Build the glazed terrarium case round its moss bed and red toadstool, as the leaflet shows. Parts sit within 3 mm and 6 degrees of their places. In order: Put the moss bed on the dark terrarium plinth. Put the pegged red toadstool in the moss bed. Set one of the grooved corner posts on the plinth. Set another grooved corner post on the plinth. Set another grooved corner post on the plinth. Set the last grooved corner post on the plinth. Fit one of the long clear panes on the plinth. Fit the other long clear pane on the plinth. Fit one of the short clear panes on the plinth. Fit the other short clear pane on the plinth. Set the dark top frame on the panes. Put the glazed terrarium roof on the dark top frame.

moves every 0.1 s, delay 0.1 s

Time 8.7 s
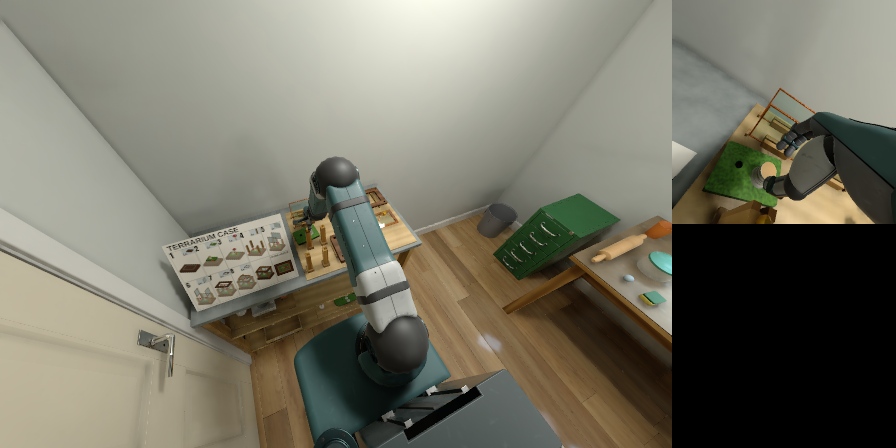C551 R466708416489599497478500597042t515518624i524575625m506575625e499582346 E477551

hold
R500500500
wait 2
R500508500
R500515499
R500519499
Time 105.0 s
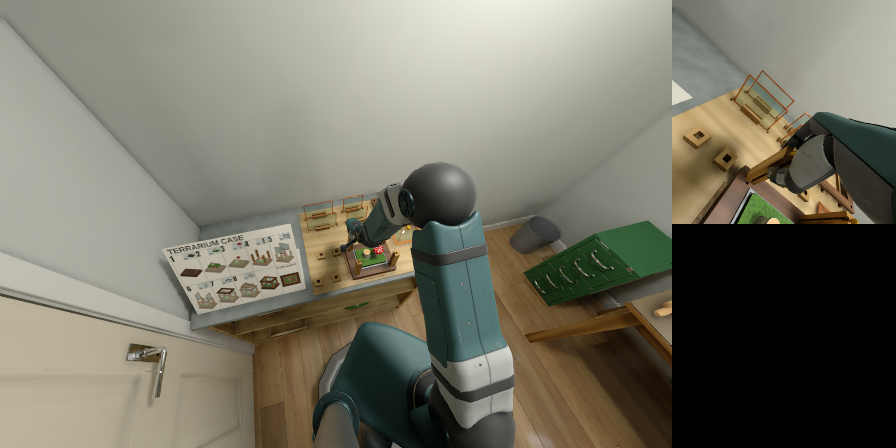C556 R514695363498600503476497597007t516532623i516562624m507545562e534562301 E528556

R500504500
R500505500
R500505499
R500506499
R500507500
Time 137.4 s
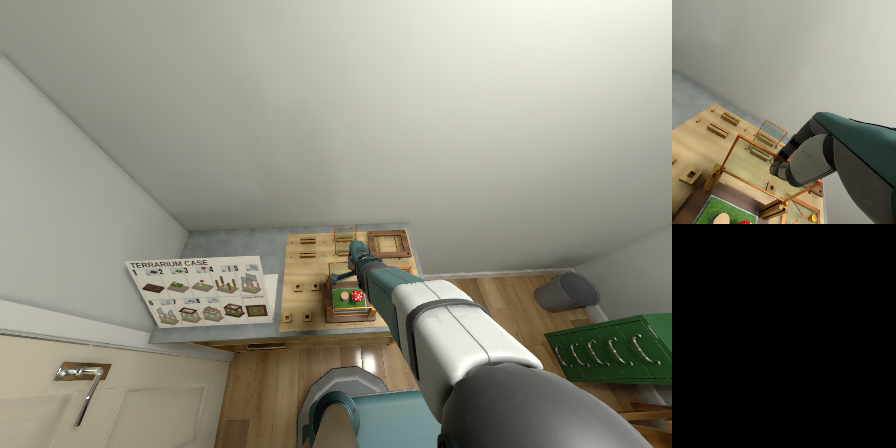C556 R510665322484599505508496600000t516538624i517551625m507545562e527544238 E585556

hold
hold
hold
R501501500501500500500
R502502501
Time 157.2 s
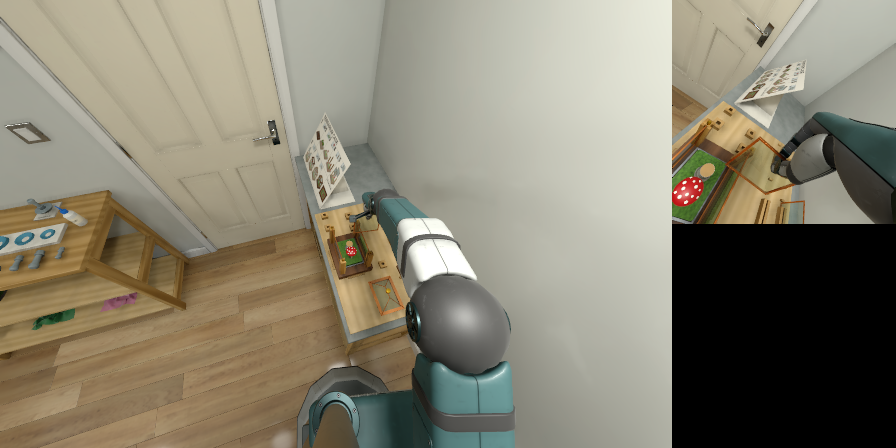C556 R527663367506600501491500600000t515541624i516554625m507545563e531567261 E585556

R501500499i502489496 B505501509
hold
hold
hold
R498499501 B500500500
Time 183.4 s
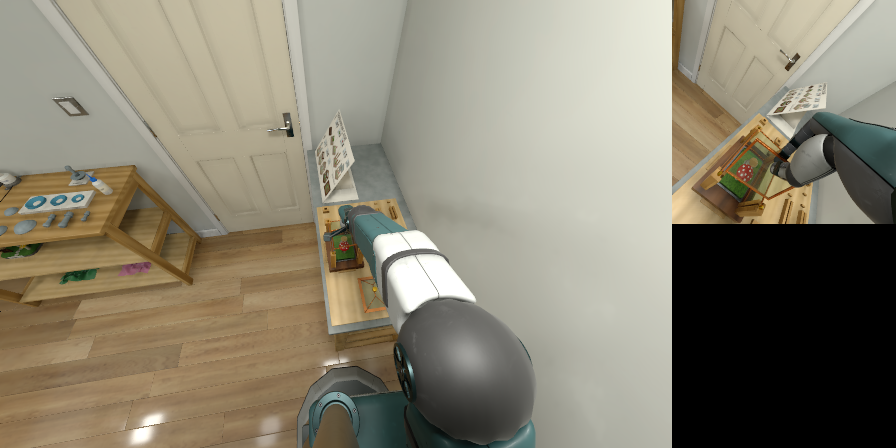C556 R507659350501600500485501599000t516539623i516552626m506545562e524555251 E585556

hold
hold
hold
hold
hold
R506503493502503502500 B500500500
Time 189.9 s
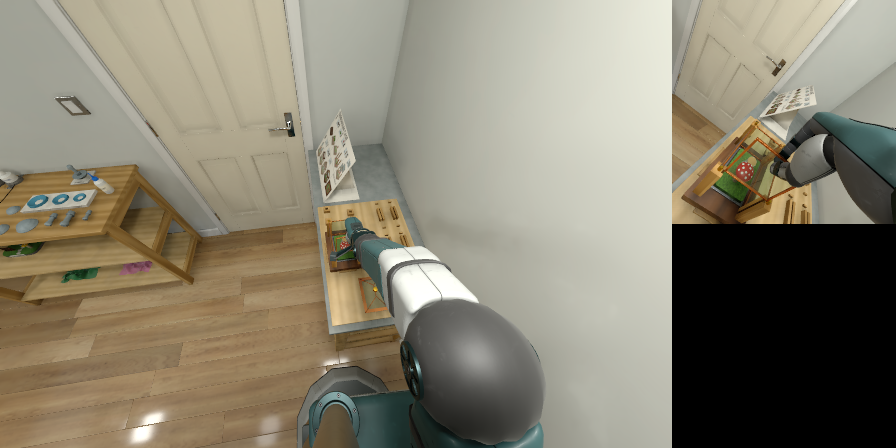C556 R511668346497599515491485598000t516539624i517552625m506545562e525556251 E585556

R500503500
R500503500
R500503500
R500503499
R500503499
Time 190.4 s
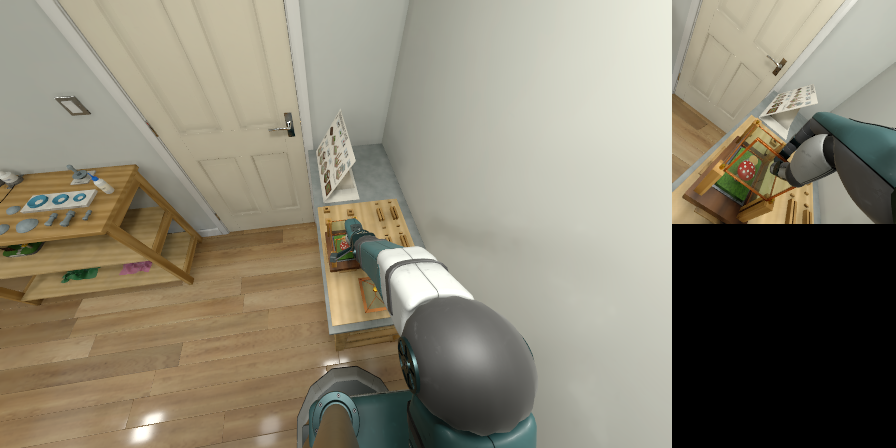C556 R510670346497599515491485598000t516539624i517552625m506545562e525556252 E585556

R500503500
hold
hold
hold
hold
hold
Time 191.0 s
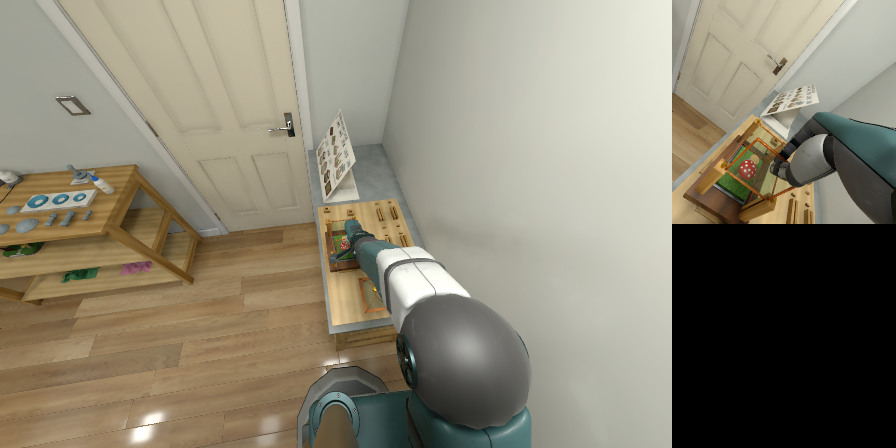C556 R510671346497599515491485598000t516539624i517552625m506545562e525557252 E585556

R500503499
R500508499
R500514500
R500517500
R500521499
R500524499
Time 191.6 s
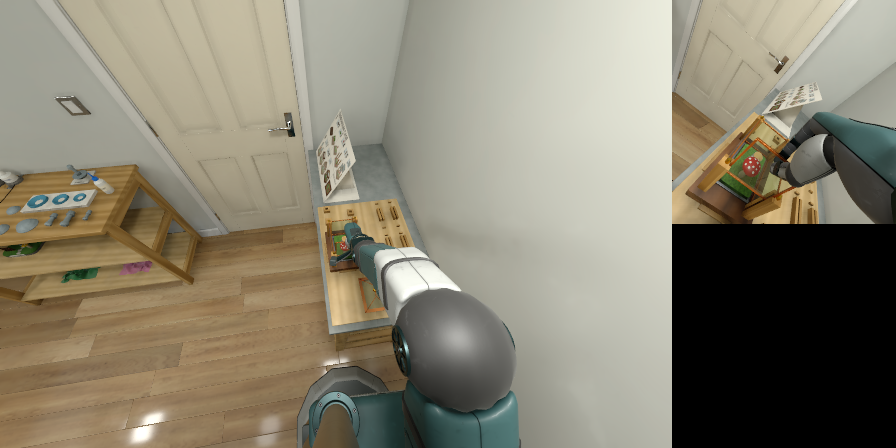C556 R510678346497599515491485598000t516539624i517552625m506545562e525561256 E585556

R500526499
R500526500
R500523500
R500520500
R500516500
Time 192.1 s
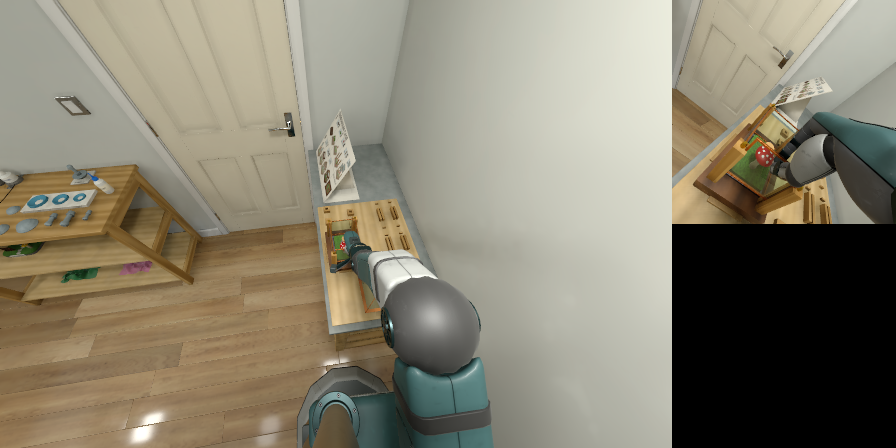C556 R510691346497599515491485598000t516539624i517552625m506545562e524570262 E585556

R500513499
R500509499
R500506500
R500503500
hold
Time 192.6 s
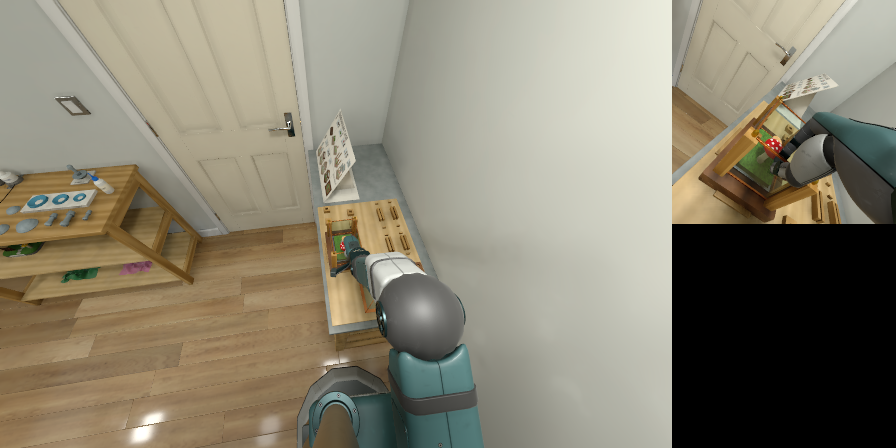C556 R510696346497599515491485598000t516539624i517552625m506545562e524573264 E585556

hold
hold
hold
Rt501504499i501495498
Rt499500500i500499500
Rt500498500i500502500
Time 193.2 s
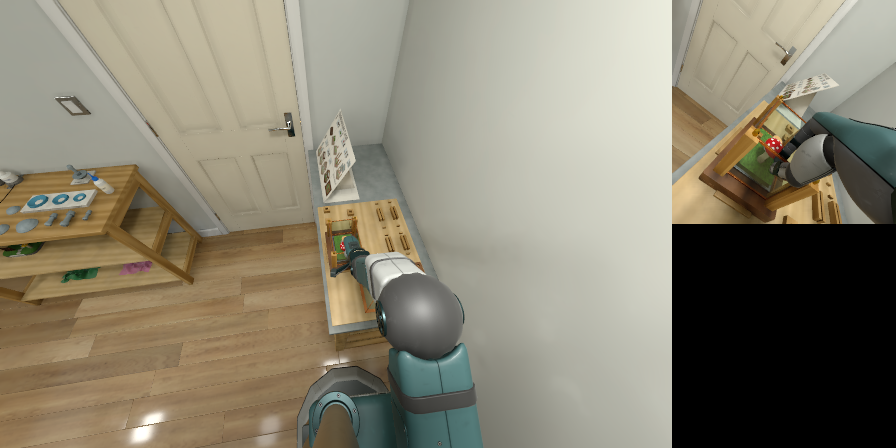C556 R510696346497599515491485598000t515538624i516553626m506545562e524573264 E585556

Rt500496500i499504500
Rt501491500i499511499m500500502
Rt500490500i499512499m500497504
Rt500495500i499508500m500500505
Rm500498506
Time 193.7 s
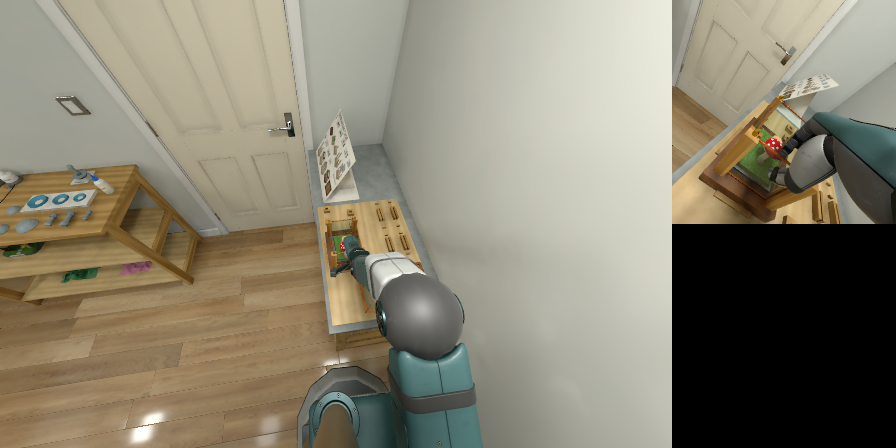C556 R510696346497599515491485598010t516529624i515564625m506543566e524573264 E585556

Rm500500507
Rm500500506
hold
hold
R500495500m500500501
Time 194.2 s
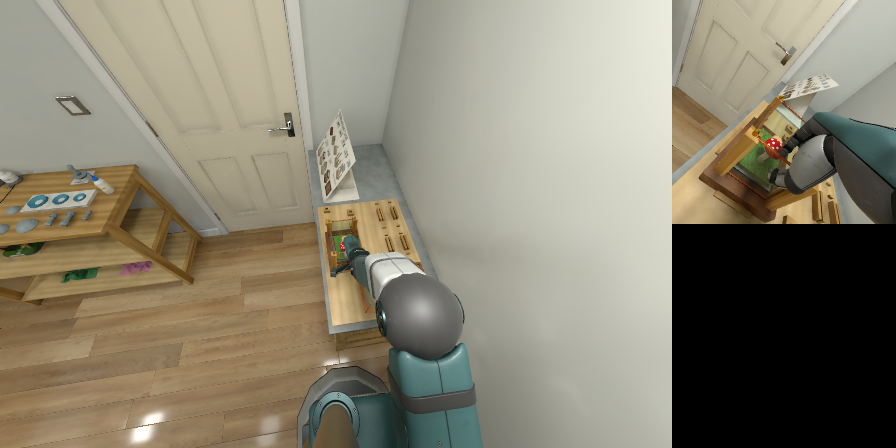C556 R510696346497599515491485598009t516530624i515565625m506543573e524573264 E585556

R500489500m500500501
R500481500
R500478500
R500485499
hold
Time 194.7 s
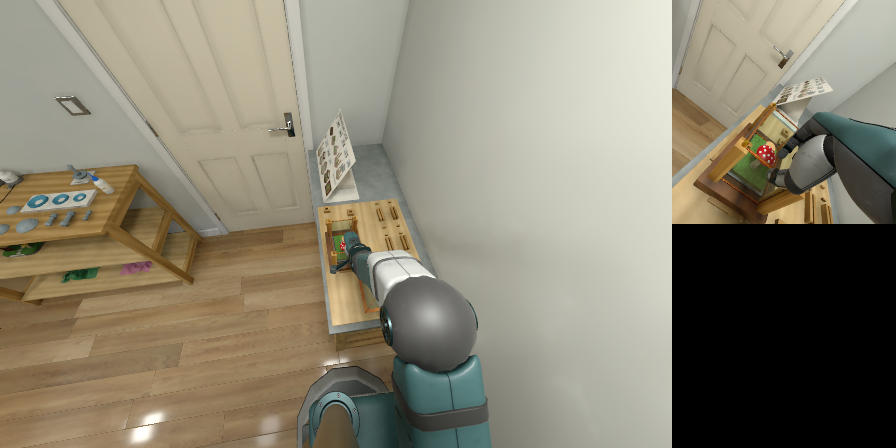C556 R510688346496599515491485598009t516530624i515564625m506543574e524568261 E585556

R500499500
hold
hold
Rt499495502i500506502m500500505
Rt499483503i501518503m499502520
Rt499470502i501531501m497522542
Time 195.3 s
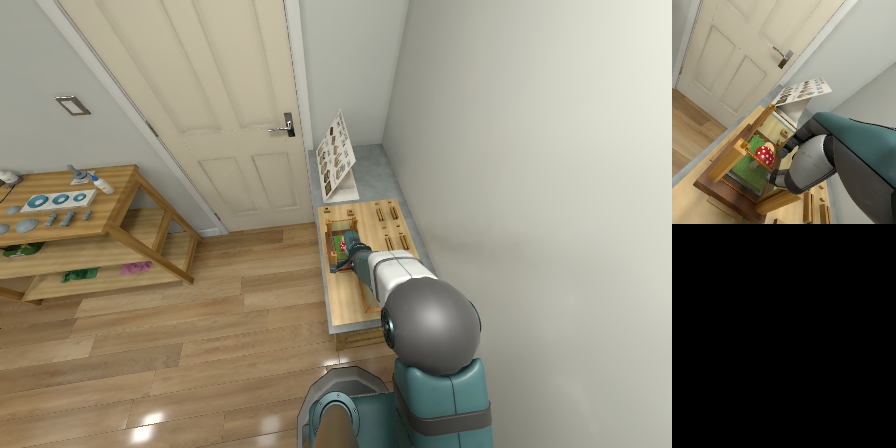C556 R510688346496599515491485598017t515524626i515571627m506543580e524567261 E585556

Rt500467499i503532498m496555546
Rt501473496i506525496m499554531
Ri505513497m500540510
Rm501520500
Rt500497499
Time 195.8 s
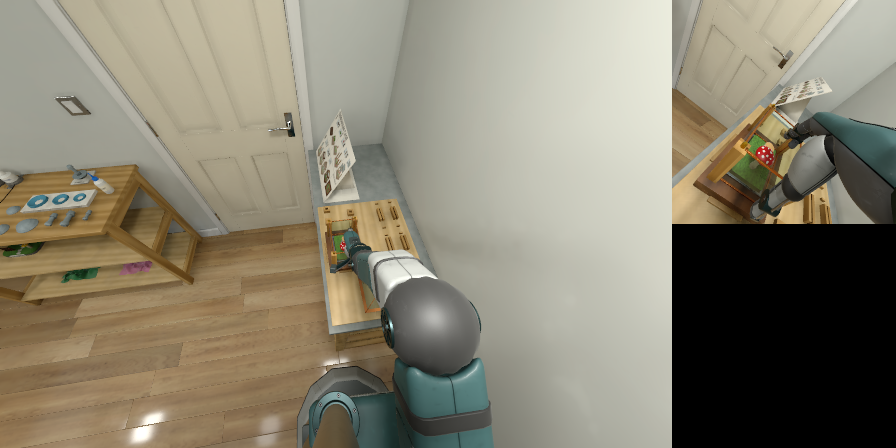C556 R510688346497599515491485598096t515489623i521606624m504603625e524567261 E585556

Rm500506500
B497500497
B492500490
B485500481
B478501474
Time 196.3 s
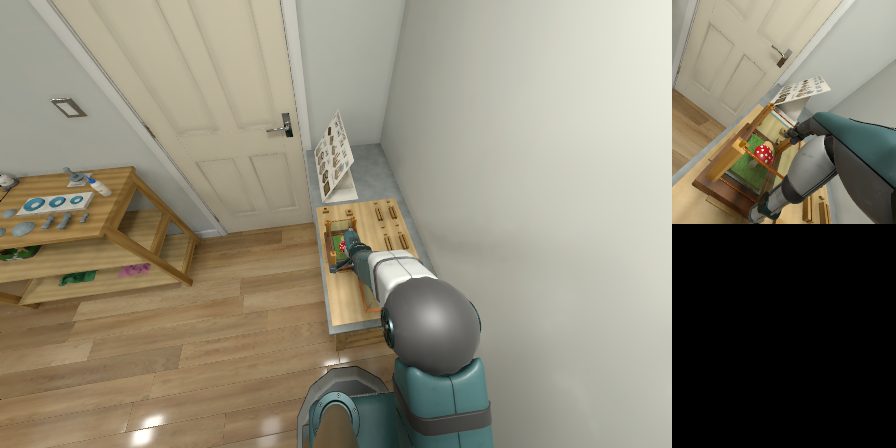C556 R510688346496599515491485598096t515488623i521606624m504606625e524567261 E585556

R500500500 B471501466
R501500500 B466501460
B460502454
B455502446
B450503441
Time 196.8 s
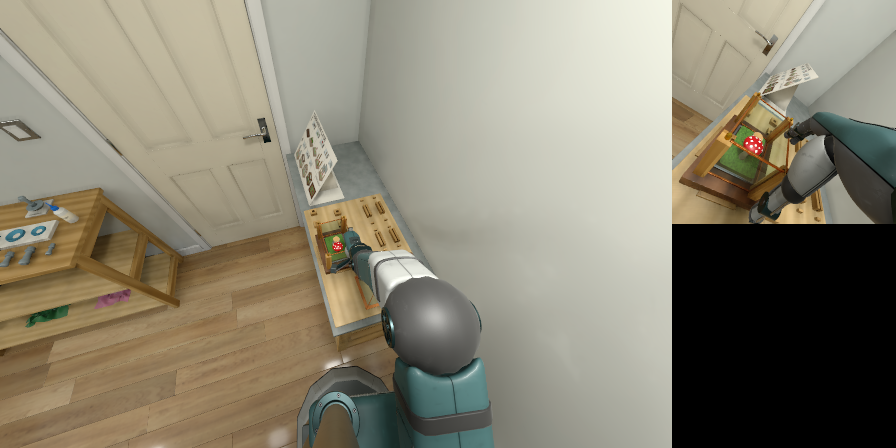C556 R510688346497599515491485598096t515488623i521606624m504606625e524568261 E585556

B445503435
R501500500 B441504430
B438504426
B435505423
B432505420
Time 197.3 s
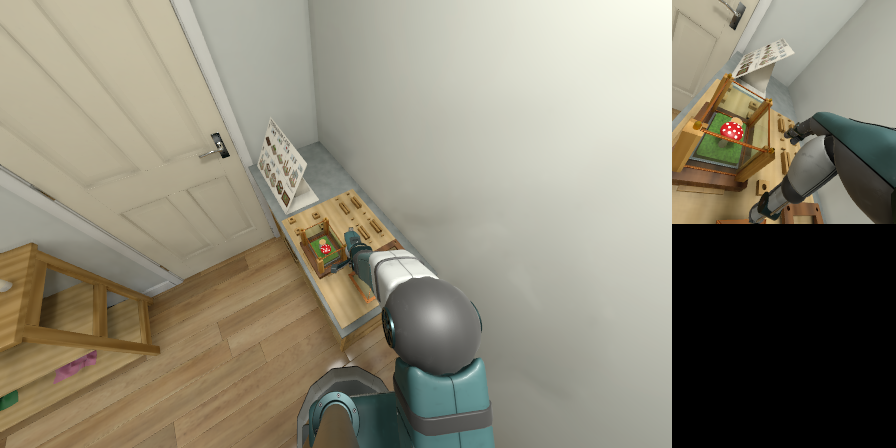C556 R511688346497599515491485598096t515488623i521606624m504606625e524568261 E585556

B431505418
B430506417
B430506416
B429506417
B429506418
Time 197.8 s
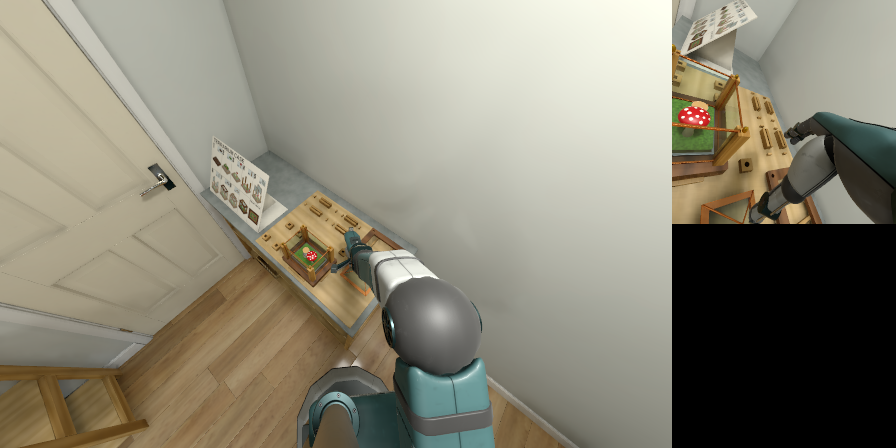C556 R511688346497599515491485598096t515488623i521606624m504606625e526568261 E585556

B431506419
B433505422
B436505426
B440505428
B443504432
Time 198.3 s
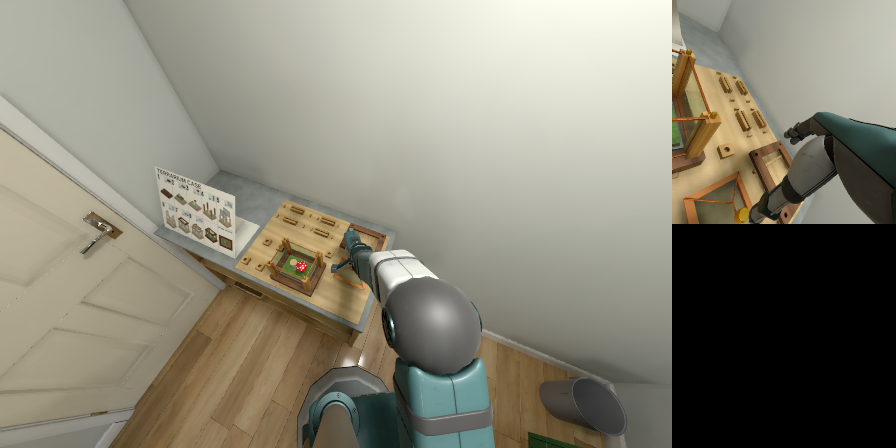C556 R511688346497599515491485598096t515488623i521606624m504606625e525567261 E585556

B447504439
B452503444
R500500500 B458503451
B462503457
B469502465
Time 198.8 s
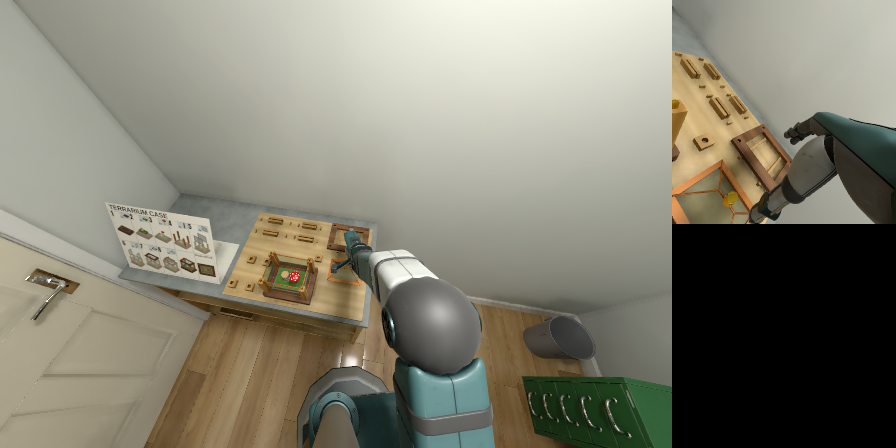C556 R511688346497599515491485598096t515488623i521606624m504606625e525567261 E585556

R500500500 B475502475
B481501482
R500499500 B487501488
B494501495
hold
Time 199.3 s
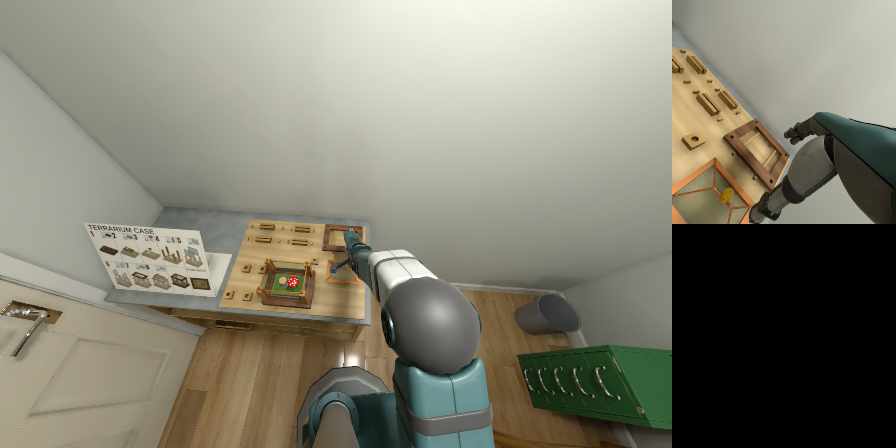C556 R511688346497599515491485598096t515488623i521606624m504606625e525567261 E585556

hold
hold
hold
hold
hold
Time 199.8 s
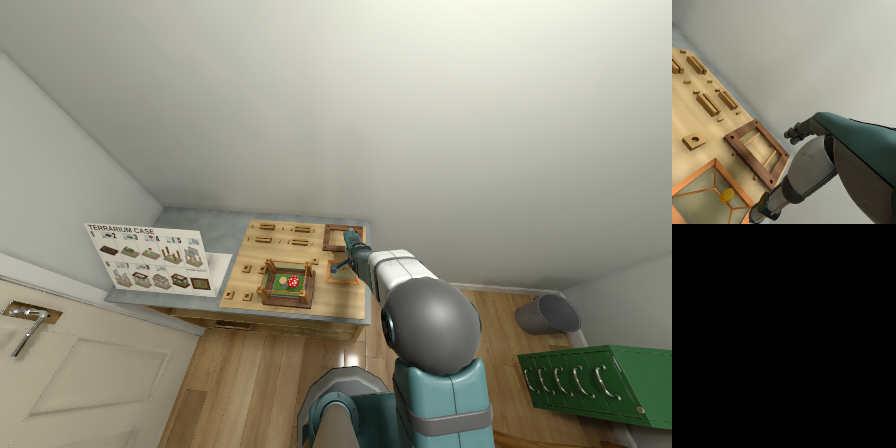C556 R510688346497599515491485598096t515488623i521606624m504606625e524567261 E585556

hold
hold
hold
R498509507498502502500t500513501i500493501m500492500 B500500500
R496519515496504503500t500517501i500488501m500488500
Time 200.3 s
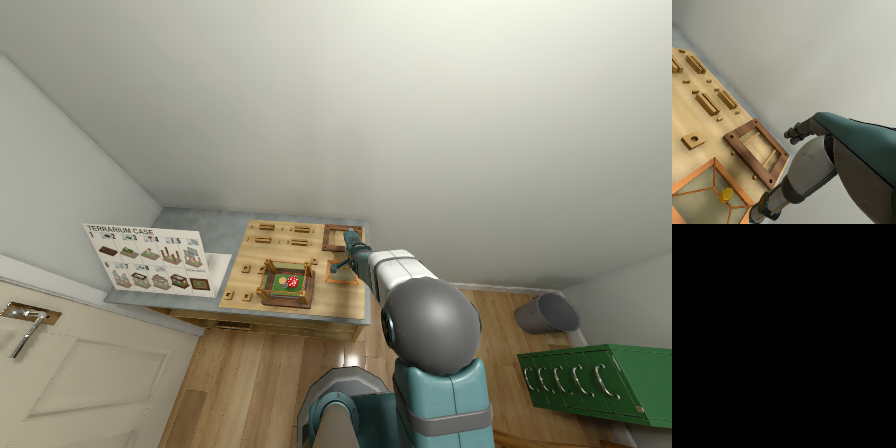C556 R510689347496599514492486599096t515490623i521604625m504605625e524569262 E585556

R494531525494505505500t500516501i500486501m500488500
R492538531493507506500t500513500i500488500m500488500
R492539532493508506500t500514500i500488500m500488500
R493536529494507506500t500507500i500489500m500488500
R495529520496505504500t500506500i500489500m500488500
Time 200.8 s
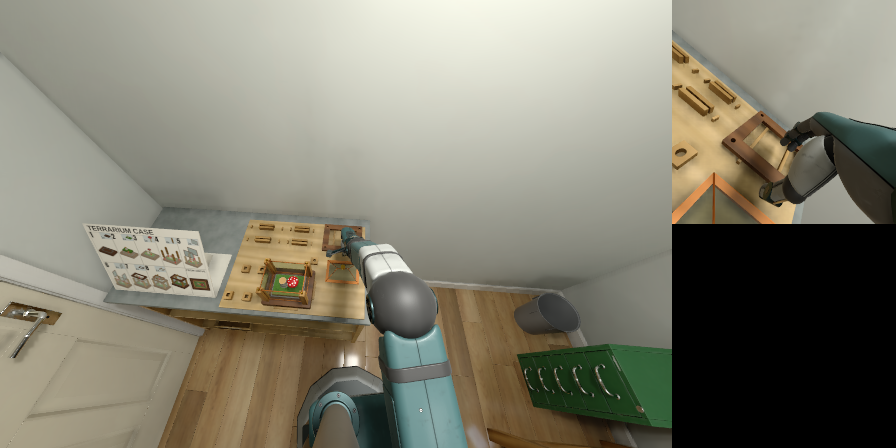C556 R505709362486599501506499600054t515514624i521582626m504584625e522592271 E585556

R498521510498503502500t500503500i500495500m500495500
R500511504i500496500m500495500
Rt500499500i500499500m500499500
Rt500506499i500494499m500496499
Rt500502500i500499500m500498500
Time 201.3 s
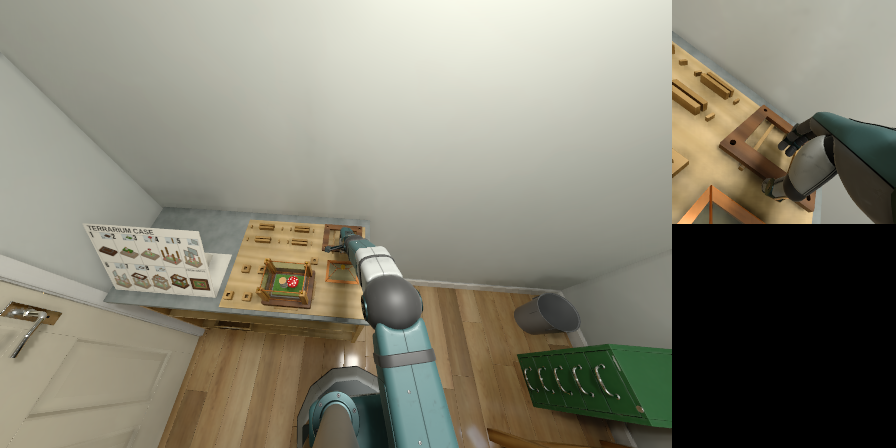C556 R505713364485599501507501600046t515516624i521577625m504578625e522599273 E585556

Rt500508499i500495499m500497499
Rt500499500i500502500m500500501
hold
Rt500497501
R500502500
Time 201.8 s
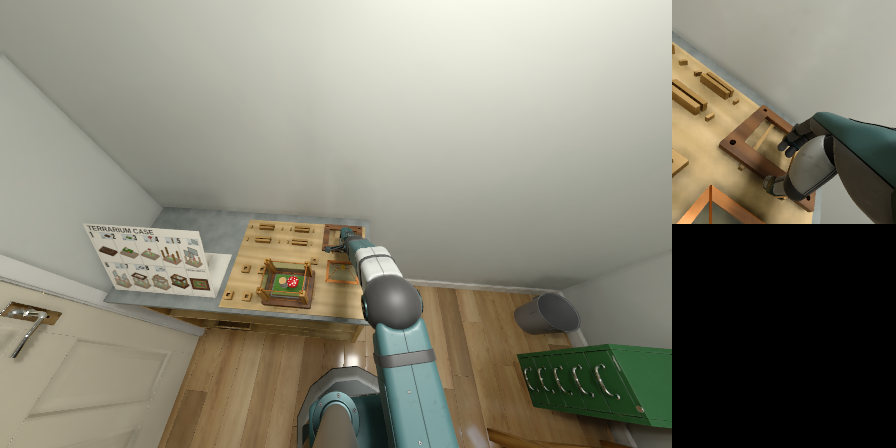C556 R505713364485599501507500600043t515518624i521576625m504576626e522599273 E585556

R499509500m500500499
R499516499501501501500
R499517500
R500514499500500500500
R500507499
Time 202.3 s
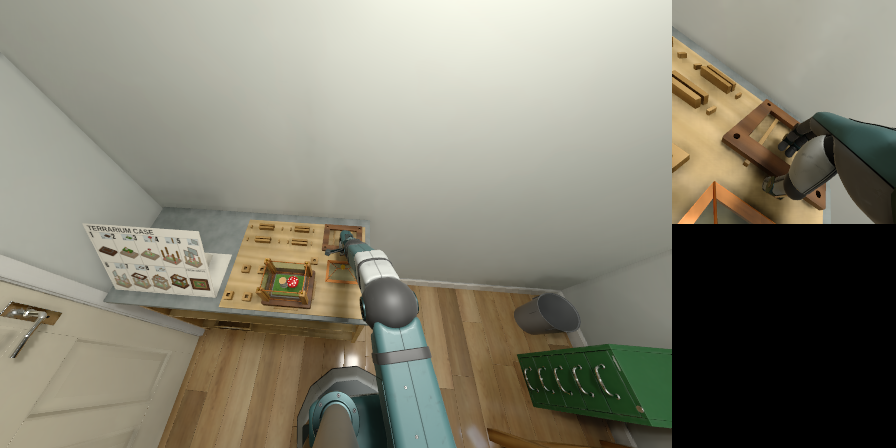C556 R505720364484599501508500600044t515518625i521576625m504576625e522605274 E585556

hold
hold
Rt500506500i500496501m500496501
hold
Ri500495500m500495500
R500500500t500505500i500493500m500494500
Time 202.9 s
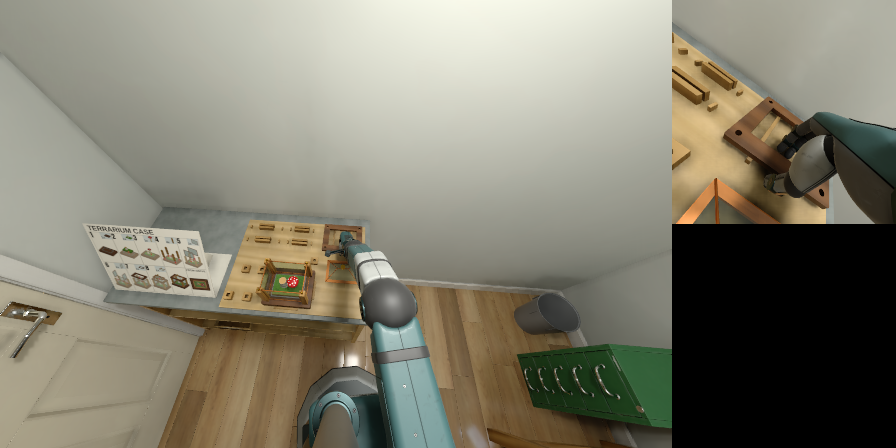C556 R505721364484599501508500600035t515523625i521573626m504573626e522605274 E585556

Rt500505500i500493500m500494500
Ri500494500m500495500
Rt500505500i500493500m500494500
Rt500505500i500493500m500494500
Rt500500499i500499500m500497500
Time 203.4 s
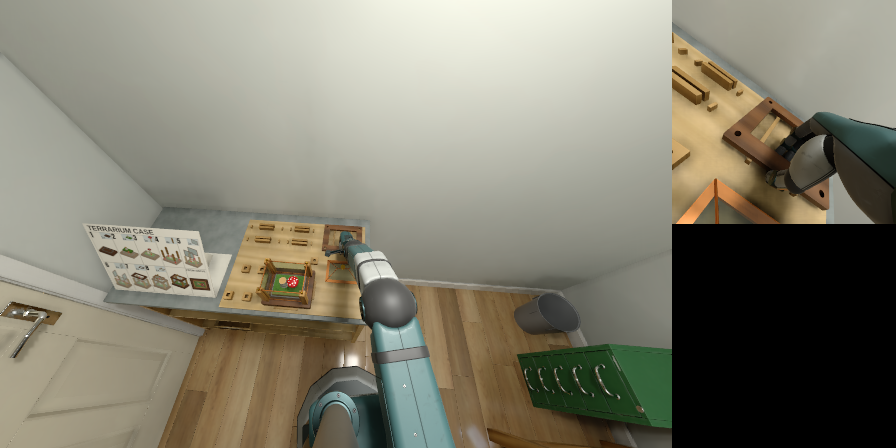C556 R505721364484599501508500600023t515527625i521565626m504565626e522605274 E585556

Rt500511497i500493497m500498498
Rt502521493i499488495m500495497
Rt503529490i499483493m501493496
Ri499483494m501492497
Rt503526491
Rm500492497
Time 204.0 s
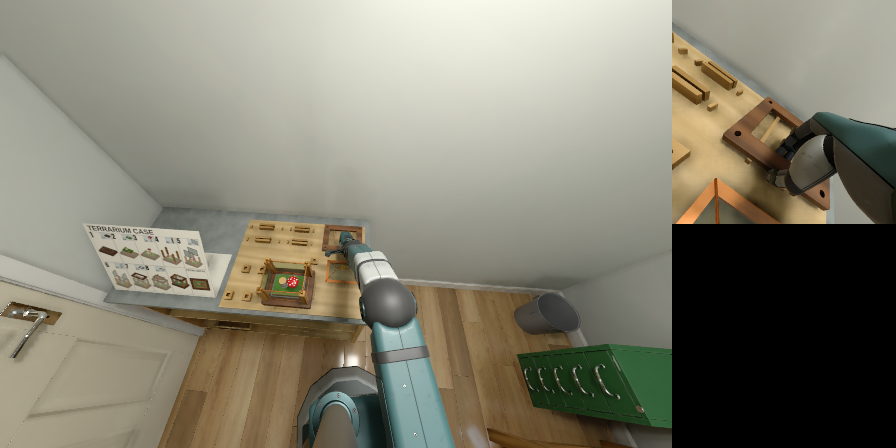C556 R505721364484599501508500600020t515528624i521564625m504564625e522605274 E585556

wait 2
R500493500
R501487499
R501479493
R502475486
R502476485
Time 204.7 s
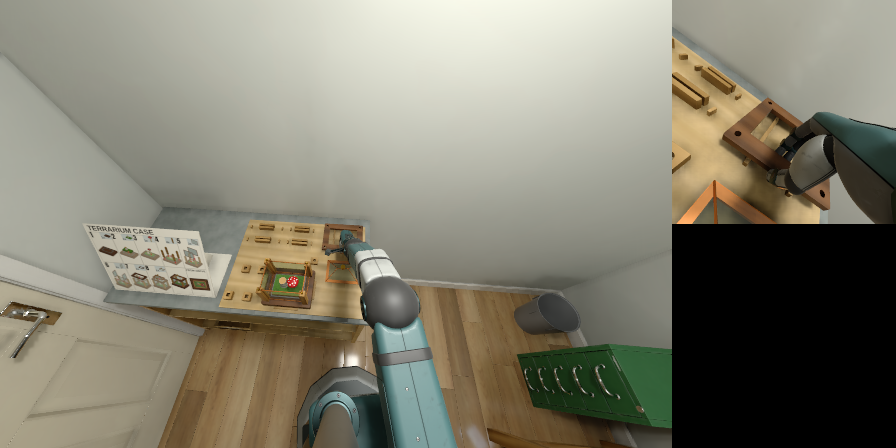C556 R505714362484599501508500600020t515529624i521564625m504564625e522596272 E585556

R502483487
R501491493
hold
hold
hold
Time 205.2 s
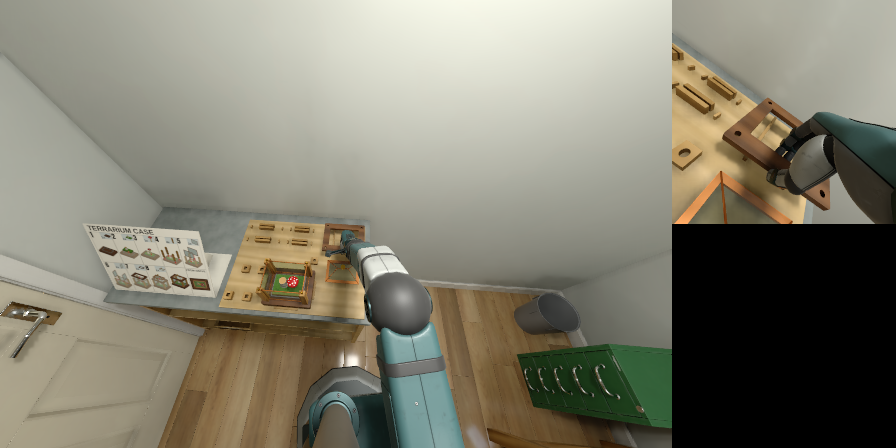C556 R506708358485599501508500600020t515529624i521564625m504564625e522590271 E585556

hold
R501494499
R501489499
R500491500
hold
hold
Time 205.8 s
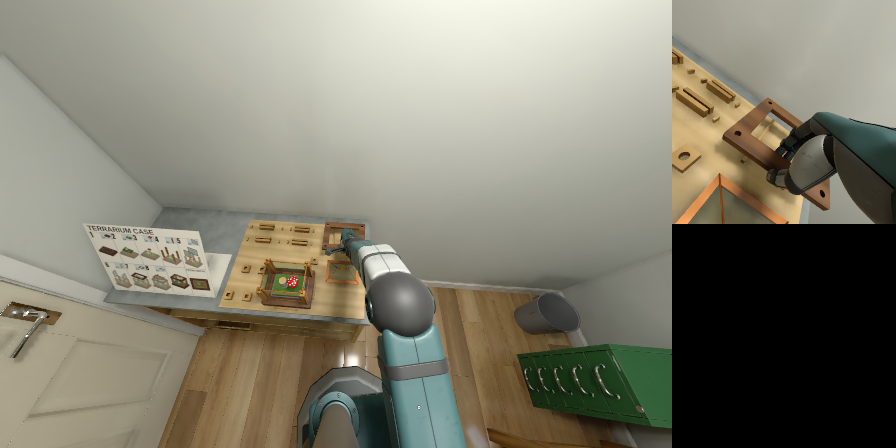C556 R506705358485599501508500600020t515529624i521564625m504564625e522588271 E585556

hold
B499500500
B493500500
B482500501
B468500502
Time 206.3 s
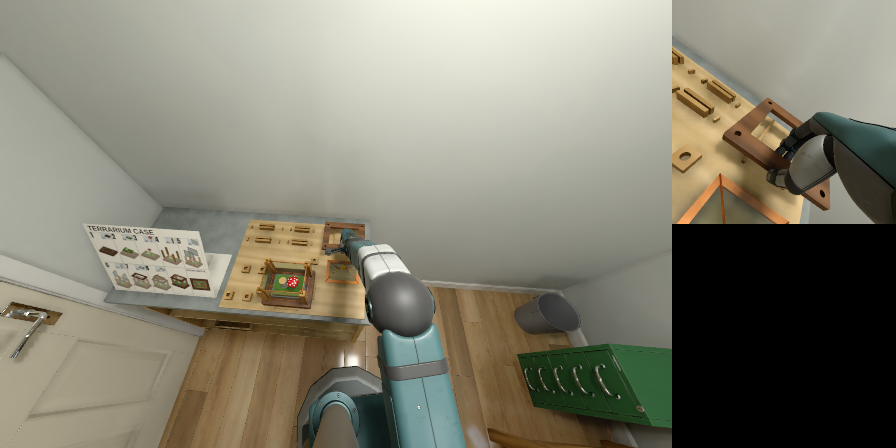C556 R505706358484599501508500600020t515529624i521564625m504564625e520588270 E585556

B455500503
B446500504
B440499504
B437499504
B436500501
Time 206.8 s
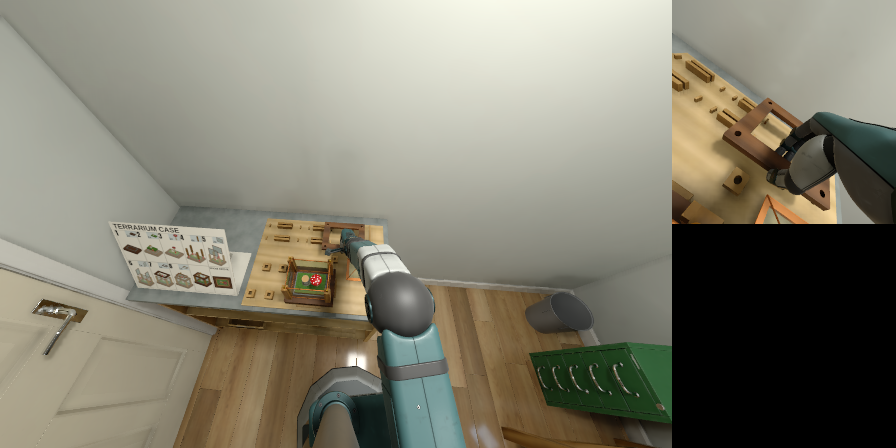C556 R505706358484599501508500600020t515529624i521564625m504564625e519588270 E585556

B439500500
B446500501
B455500502
B466500501
R502499500 B478500500
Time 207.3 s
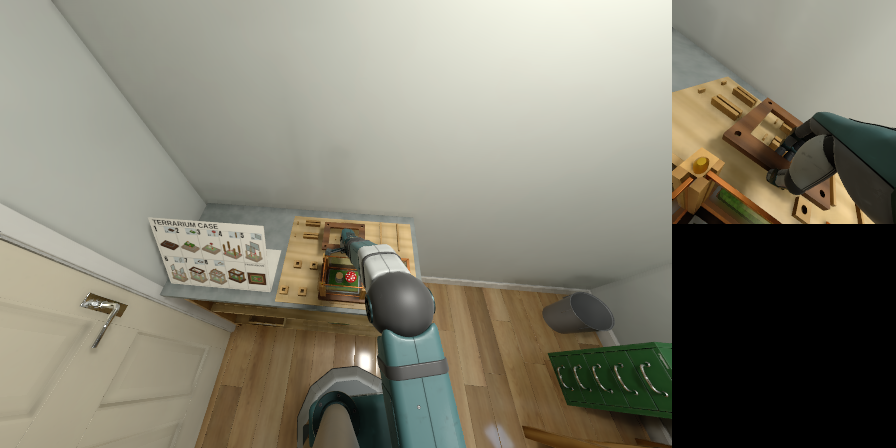C556 R506706358485599501508500600020t515529624i521564625m504564625e523588270 E585556

hold
hold
hold
hold
hold
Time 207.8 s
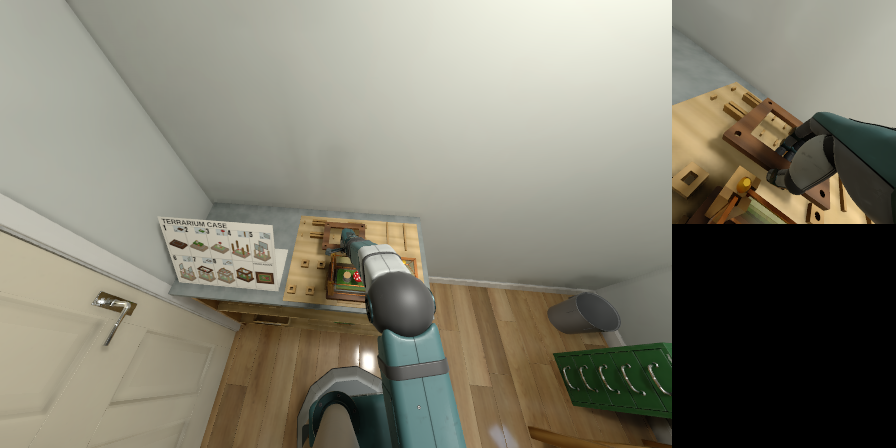C556 R506706358484599501508500600020t515529624i521564625m504564625e522588270 E585556

hold
hold
R500488500
R500476499
R500464499
